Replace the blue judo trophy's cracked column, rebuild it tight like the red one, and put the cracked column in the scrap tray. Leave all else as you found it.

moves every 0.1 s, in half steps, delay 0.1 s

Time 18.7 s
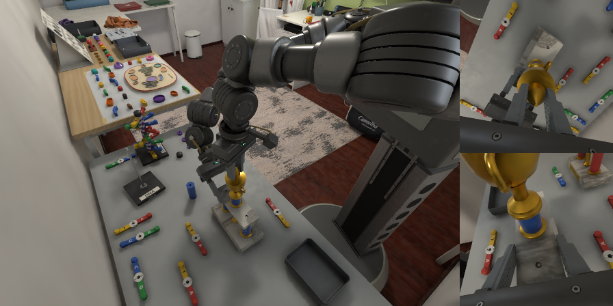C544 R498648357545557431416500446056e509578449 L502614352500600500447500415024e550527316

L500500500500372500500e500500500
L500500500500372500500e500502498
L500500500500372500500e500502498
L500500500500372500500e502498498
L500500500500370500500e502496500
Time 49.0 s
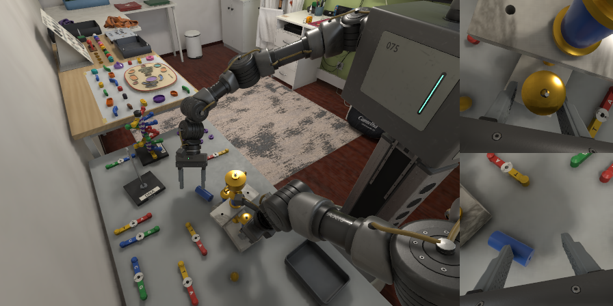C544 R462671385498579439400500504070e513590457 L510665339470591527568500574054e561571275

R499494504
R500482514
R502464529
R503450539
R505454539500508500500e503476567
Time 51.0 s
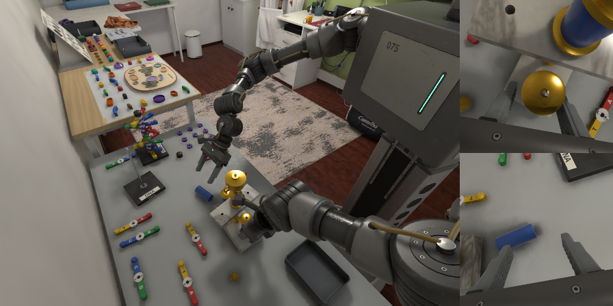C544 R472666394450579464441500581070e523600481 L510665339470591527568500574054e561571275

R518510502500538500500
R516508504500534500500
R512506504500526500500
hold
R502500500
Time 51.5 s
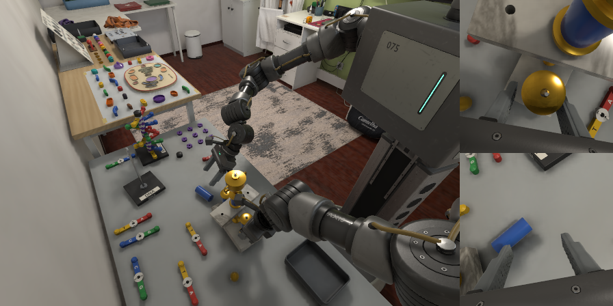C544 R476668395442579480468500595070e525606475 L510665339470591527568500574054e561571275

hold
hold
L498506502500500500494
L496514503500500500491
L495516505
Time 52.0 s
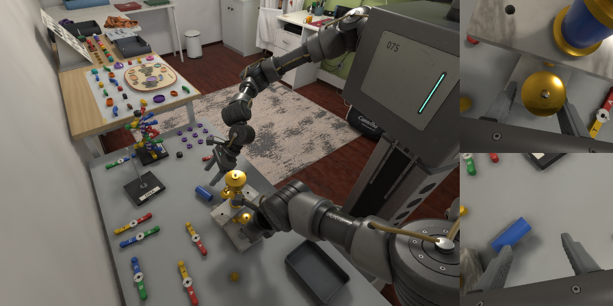C544 R476668395441579481469500595070e525607475 L510665340470591527568500574054e561572275

L495512505500500500495
L497508504
L500506502500500500472
hold
hold
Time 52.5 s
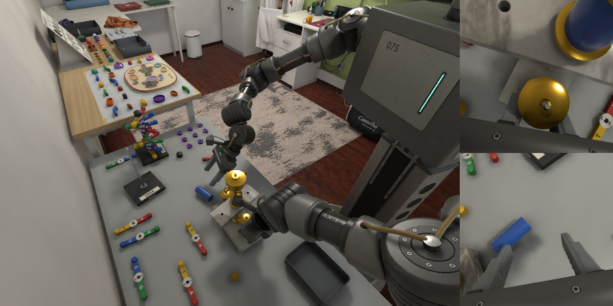C544 R476668395441579481469500595070e525607475 L509668341470591528568500574029e561574276

hold
R500500500502498500500 L500498498
R498500498512488500500 L500482498
R497500494522474499500 L500462500
R495498491534458498500e472468466 L500440500
R495500489543448498497e467460457 L500424500
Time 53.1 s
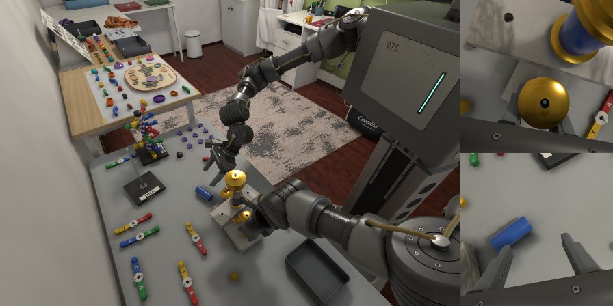C544 R476668395444581482458491590070e523605472 L509663340470591527568500574028e561572276

R491496489547440498500e466456453 L500416500
R494498487547438496500 L502418500
R493498489545438494500 L504428497e503444490
R494498487541438493500 L509442493
R494496487539436493500 L521466481
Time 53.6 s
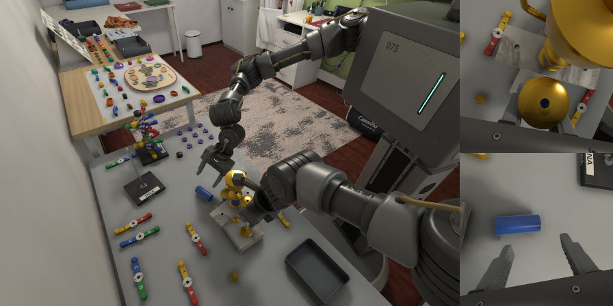C544 R474668392454588489419464547067e516595461 L510644340470591527568500574028e561558273

R494498487540434491500 L534494470
R494498487538434491497 L539528463
R494498487536434491500 L539556465
R493496489534432488500 L534584468
R493496489532432488500 L530600474e520566485
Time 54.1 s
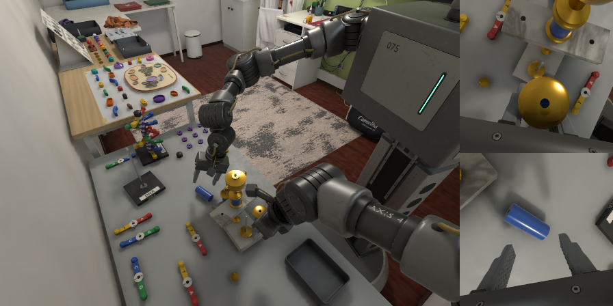C544 R472667388466594495408466483064e512587450 L518648332470591528568500574028e567559265

R493496489528430488500 L525606475e520568488
R493498489526432487500 L525600479e521566491
R493498491522442489500 L520580483e519554492
R495496491517456490500 L514554486500500502500
R499498496509476493500 L507526493
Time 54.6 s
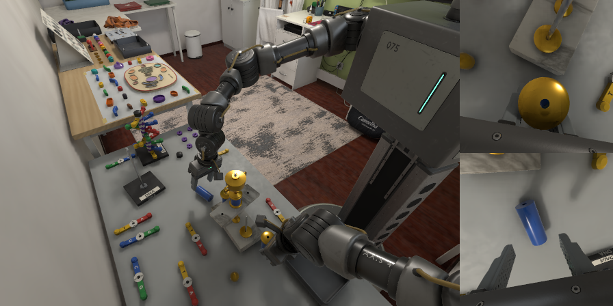C544 R471667386477597501430485430064e511579437 L524672327470591528568500574028e572575262

R500498498502490498500
hold
hold
R500500502
L500500500
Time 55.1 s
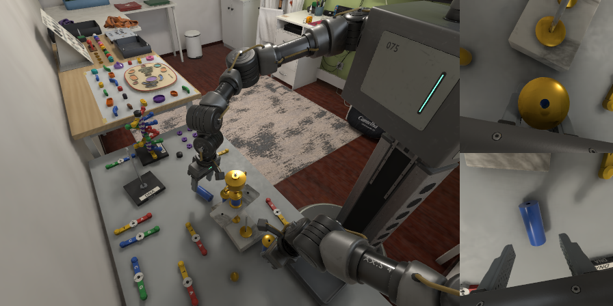C544 R471666385479598502436488425064e511578435 L525674326470591527568500574028e573578262

R500502500500500500493
R498514500
R496526501500500500485
R492536503 L500508500
R492540501500500500496 L500514500
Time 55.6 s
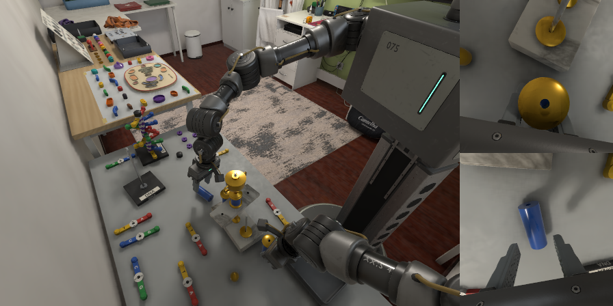C544 R470670386479598502436488425049e511580434 L524674326470591527568500574028e573578262

R494536499 L502516500
R496528499 L500512500
R496516501500502500500 L500508500
R498510502500502500470 L500506500500500500526
R498504500500500500500
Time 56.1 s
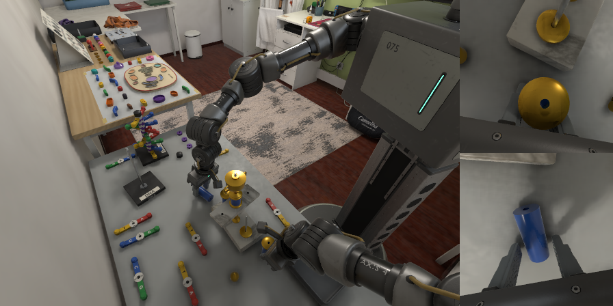C544 R468677386479598502435488425038e513584431 L525678326470591528568500573028e573580262

hold
hold
R500498500 L500498500
R500484500 L500488500
R502466500 L502476498
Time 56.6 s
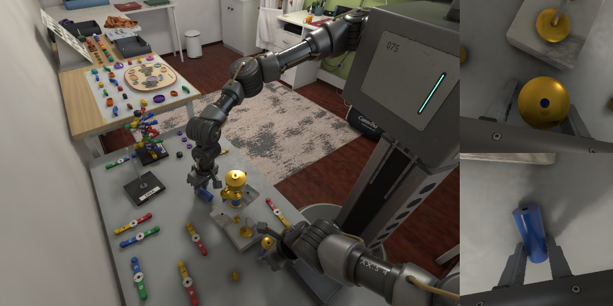C544 R468677386479598502435488425028e513585430 L525678326470591528568500573054e573580262

R506444501496500497500 L504460497
R516428500491502495500e480454542 L505448495
R530426500479504487500 L504440497
R546436500472504480500 L504436497
R556450501465504473500 L505438505e497450492
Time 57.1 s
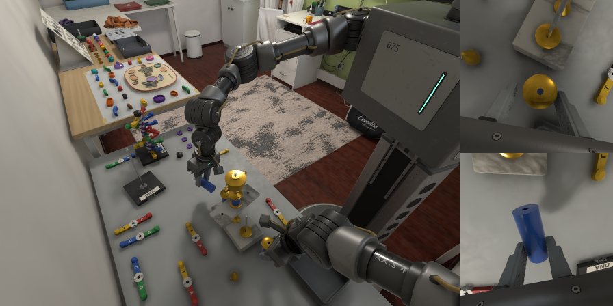C544 R473662385484599494433485427028e510576439 L526666325470591528568500574054e574574259

R560458502463504471500 L504438513500504500500
R560466502461504471500 L502440529500506500500
R561468498463504471500 L500440542500508498500
R561468494464504469500 L501438555500510498500
R562470492464504469500 L500436559500512500500
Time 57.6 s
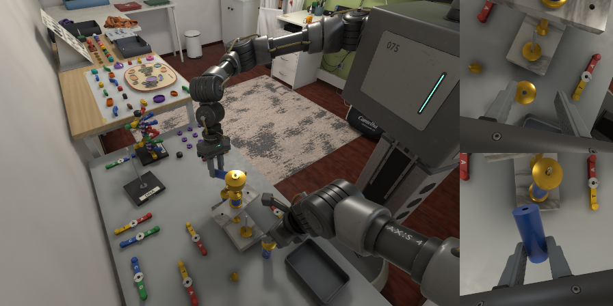C544 R487652385506593464427480435028e510578462 L526651332471591529571500570054e572562260

R560472488464504467500 L502434561500512500500
R559474484464502467500 L502434563500512500500e466444544
R557476477466502467500 L500434563500512500500e468442546
R558480473466502467500 L500434563500512500500e472448545
R557480469466502465500 L500432561500512500500
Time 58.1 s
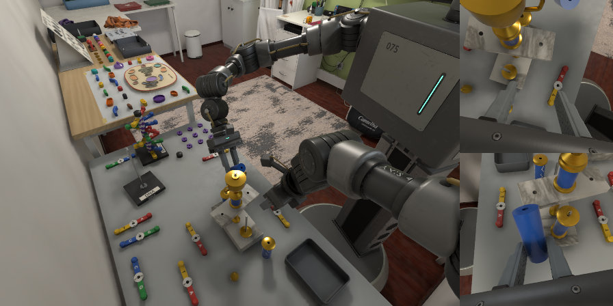C544 R502645381529573438420483443028e515587475 L526634347474591532578500563054e564550270

R555484467468500466500 L503438557500512500500
R553486463468500466500 L499448550500510500500
R554488459468500466500 L498462542500508500500
R552488456468498466500 L498480534
R550488456470498466500 L496498528500504500500
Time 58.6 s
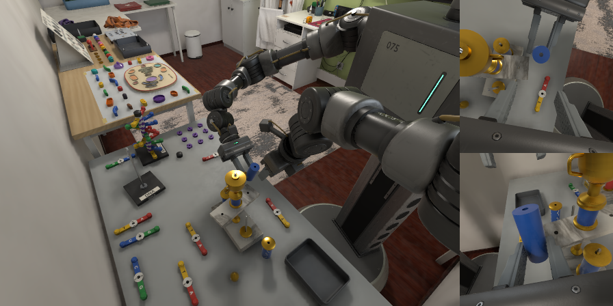C544 R516642372546542422416493447028e521599477 L526621360477591534583500556054e559540280

R543490461474498470500 L493512521
R536494470479498477500 L494520513
R520496485488498486500 L497514508
L500506502
R500498498
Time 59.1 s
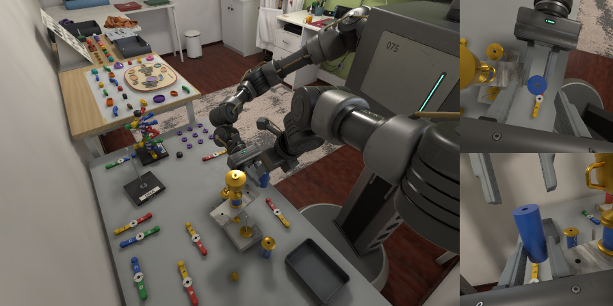C544 R524640365554517417416500446028e526610472 L525623364478591534584500555054e556541284

hold
L500500500
L498506502500500500496
L495518507
L492528511500500500490
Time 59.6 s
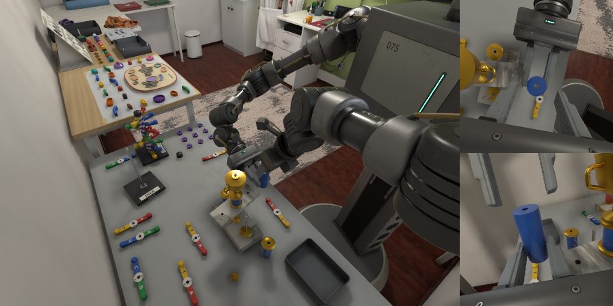C544 R525640365554518418416500445028e526610472 L525624364478591534584500555054e556542284

L492532511
L495526509e492516511
L497516506e495508507
L500506502500500500471e497504504
L500502500
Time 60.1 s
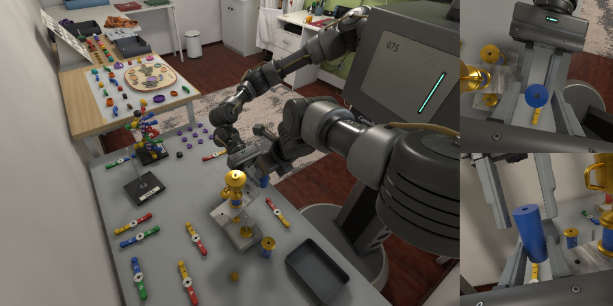C544 R524640365554518418416500445028e526610472 L523630367478591534584500555038e554546287

hold
hold
R500500500500500500517
hold
hold
hold
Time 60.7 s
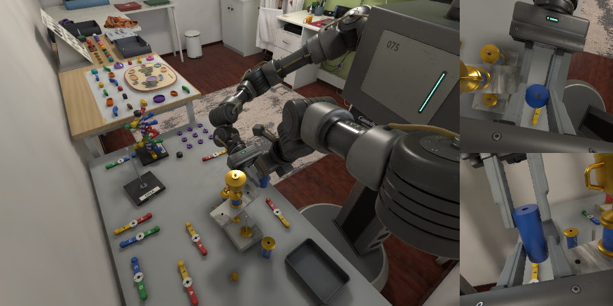C544 R524640365554518418416500445038e526609472 L523631367478591534584500555029e554547287

hold
hold
R495498507
R487494522
R472490541502504500503 L499498492500498500500
R460486555504508501500 L495498479500496500500
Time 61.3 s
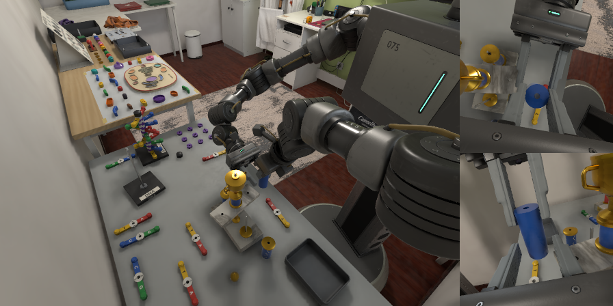C544 R523639368554518417416500446045e526609473 L523630367478591534584500555029e554547287

R457480553512518504512 L490500456500490500500
R459478537522534505500 L483500433500484500500
R465478520529546508508 L479500415500480500500e534496440
R468478512531550508500 L476498408500480500500e536492444
R468476510531550508509e514482548 L470500419500482500500
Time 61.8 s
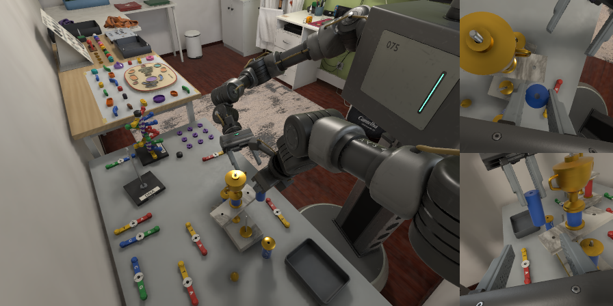C544 R513635377530534411405504470066e530606488 L519630352474591531577500564029e558547278

R468478512531550508500 L461504440500484500500
R470480512529546508505 L458510464500486500500
R474484513524538505500 L458512484500490500500
R483490508516526504500 L470508498500494500500
L486502500
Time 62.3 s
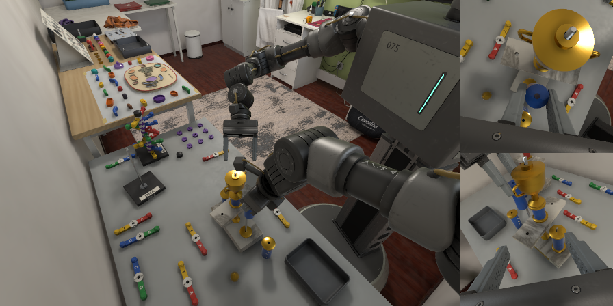C544 R506630380494556417400501508080e531601495 L510632341471591528568499573029e562548272

R500498500
hold
hold
L498508502
L496516501
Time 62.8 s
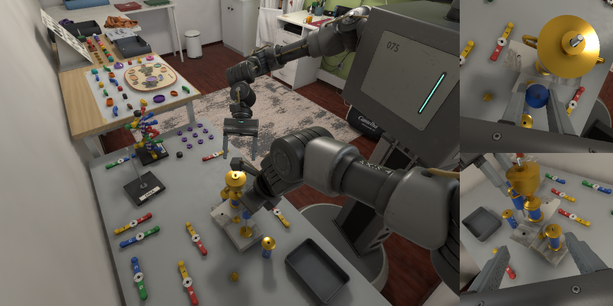C544 R505629380491557418401500511080e530600495 L509632341470591528568500573029e562548273

L498528502
L500536500500500502500
L502556498
L503586496
L503612494e490564515
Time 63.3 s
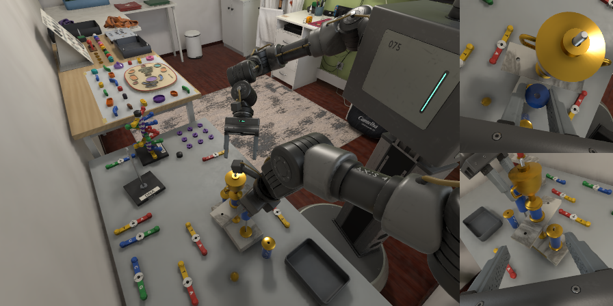C544 R506629381491557418401499511080e530600495 L509639341469591527568501574029e561552273

L496582499
L500556500
R504498503 L500538500
L498524500
L496516499500500498520
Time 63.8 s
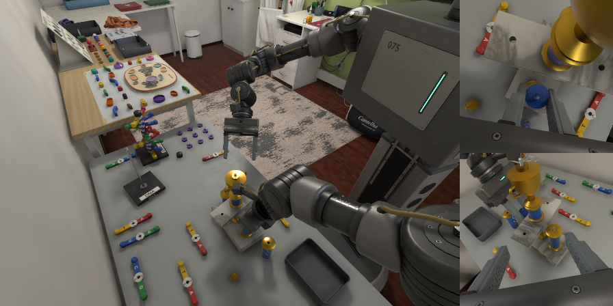C544 R505629380491557418401500511080e530600495 L509656341470591528568500573028e560565275

L498504500500500500500
L498500500
hold
L500498500
L504486497
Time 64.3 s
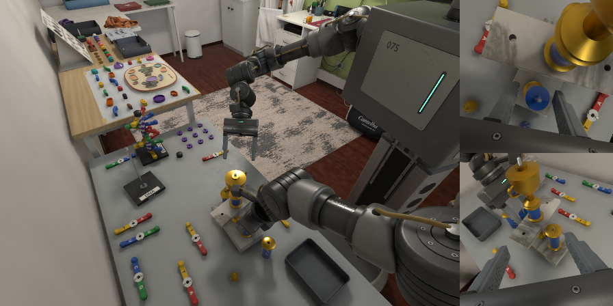C544 R505629380491557418401500511080e530600495 L508657341470591528568500573048e560566275

L509472491
L518462482
L527464475500500500509
L537482466
L546504460500500500519e532492458
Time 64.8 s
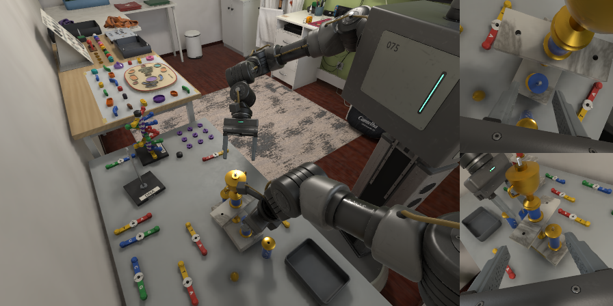C544 R505629380491557418401500511080e530600495 L513650337470591528568501573048e563561271

L555522451e541504451
L557526449500500498505
L548524456
L534518468
L516510484
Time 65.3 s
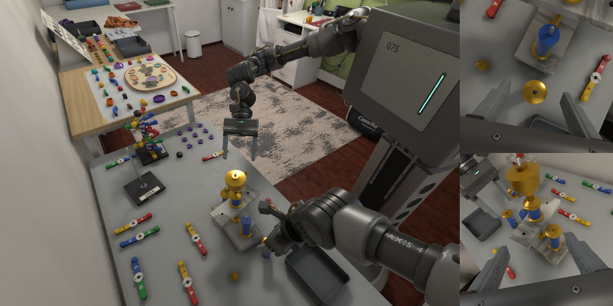C544 R505629380491557418401500511080e530601495 L525655326470591528568500573072e573563259

L506504497
hold
hold
hold
L494514503500500502491
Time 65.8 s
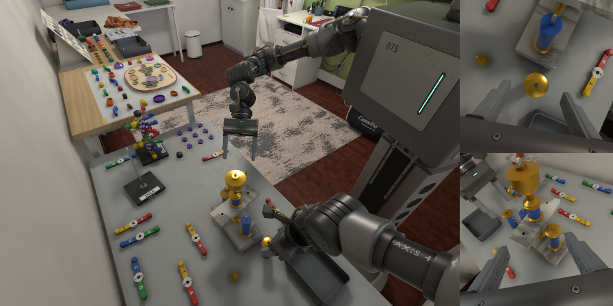C544 R505629380491557418401500511080e530601495 L527656325470591528568500573072e575564257

L489528509500500502483
L489538511
L489532511
L493522507
L496512503
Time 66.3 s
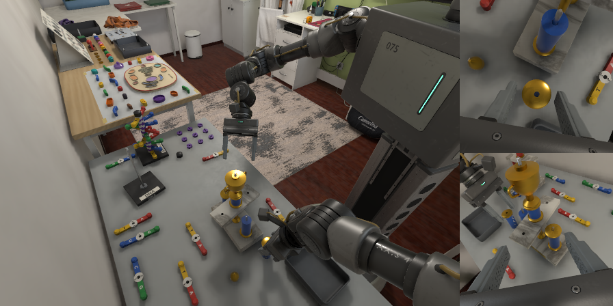C544 R505629380491557418401500511080e530601495 L524663327470591528568500573055e573569260

hold
L500502500
hold
L500500500500500500470
hold
hold
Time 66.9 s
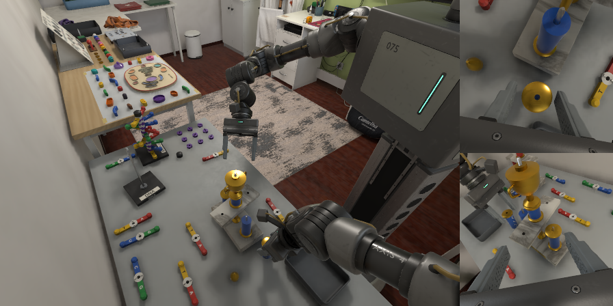C544 R505629380491557418401500511080e530601495 L524664327470591528568500573051e572570260

hold
hold
hold
L500490500
L500472500
L500450500e499460496
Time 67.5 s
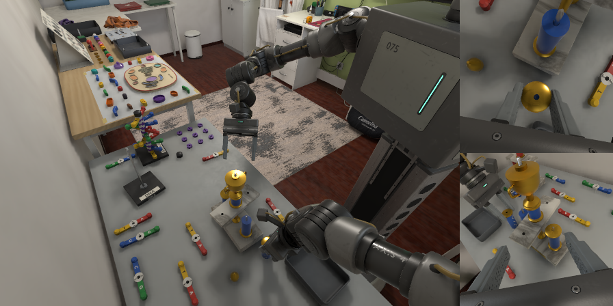C544 R505629380491557418401500511080e530601495 L524663327470591528568501573038e572570260

L502430500e499444496
L498426502
L493438507
L480458515
L466476530
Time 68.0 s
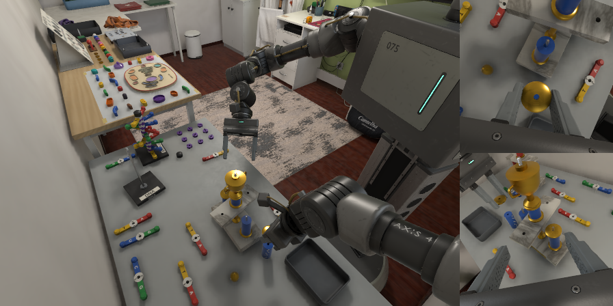C544 R505629380491557418401500511080e530601495 L523647328470591528568501573038e572558259

L450490540
L445502551
L447508552
L458510545e463504550
L474508527
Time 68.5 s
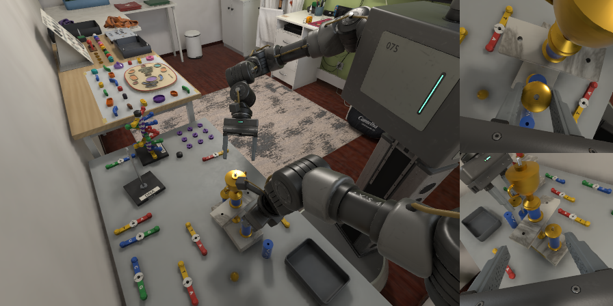C544 R505629380491557418401500511080e530601495 L510646339470591528568500573038e563558270

L488504513
L498500502
hold
hold
L502506500
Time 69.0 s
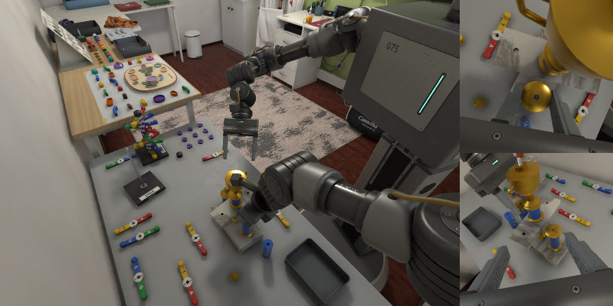C544 R505629380491557418401500511080e530601495 L508647341470591528568500573038e560558275

L502514498
L502524498500500498500
L502526498
L502526500
L500520500
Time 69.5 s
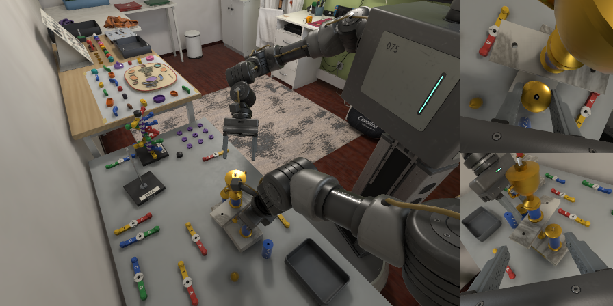C544 R505629380491557418401500511080e530601495 L509651341471591528568500573038e560561275

L500512500
R500500500500502500500 L500506500500500500514
R505504495500508500500
R510508487500516500500 L502498500
R519514476500528500500 L507484495
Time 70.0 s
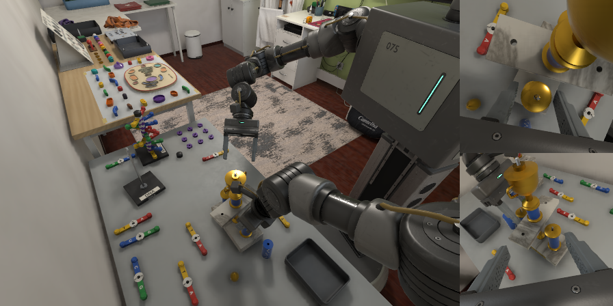C544 R505630380488557419401500515080e530601495 L509654341471591528568500573052e560563275

R524518469500538500500 L510468487
R527520465500544500500 L507460475498500498500
R527522465500546500500 L501464462495500495500
R527522467500546500500 L487480448489500489500
R524522469500544500500 L476502434484500484503e488472517
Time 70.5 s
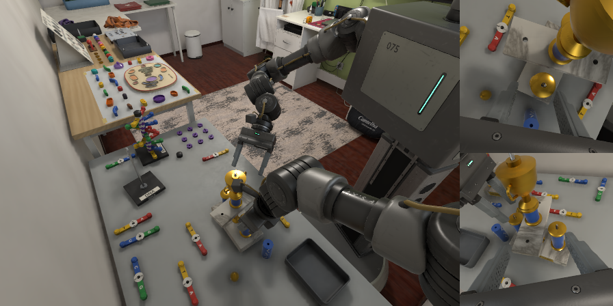C544 R511635372461557428412500547080e533612486 L510646335473593525568500573052e562558272

R520520472500538502500 L469526429483500480500e475486533
R516518474500532502500 L471546430481500479500
R505522474500524500500 L475562432479500477504
R493526475502516498500e520522474 L475574432477500477500
R481526479502510500500e498502482 L477572443479500479500
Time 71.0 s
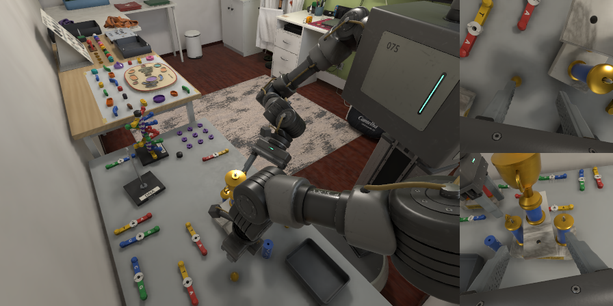C544 R515640364443557441429501570080e543628472 L503656318490599510568499573059e556557280

R478520483 L483556459484500486500
R483512488 L491534475489500491500
L497514490
hold
R500498500
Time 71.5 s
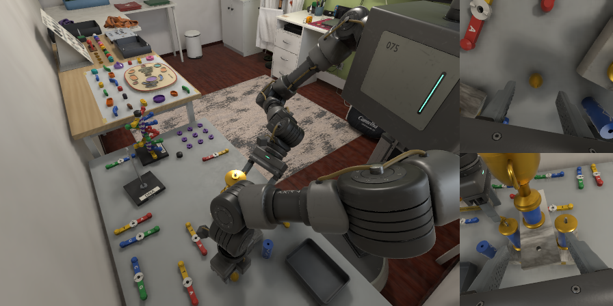C544 R512644361441558443431500572080e542629468 L500666310501600500568499573059e551565294

L500500500
R498500500500500500496 L498502500500500500495
R493506495 L500514498
R487512488500500500490 L500528498500500500490
R480518481 L500542498
